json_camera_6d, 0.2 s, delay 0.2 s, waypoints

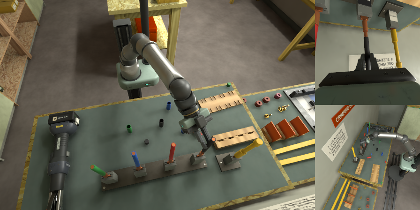R 182 143 611, 45 89 10, 84 -46 29, 15. Base. Camera 1938, 1 -53 -85
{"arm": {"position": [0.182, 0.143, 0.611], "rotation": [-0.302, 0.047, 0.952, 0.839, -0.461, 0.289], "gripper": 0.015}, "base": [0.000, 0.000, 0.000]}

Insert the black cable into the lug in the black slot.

{"arm": {"position": [0.182, 0.154, 0.629], "rotation": [-0.301, 0.048, 0.952, 0.839, -0.461, 0.289], "gripper": 0.000}, "base": [0.000, 0.001, 0.000]}
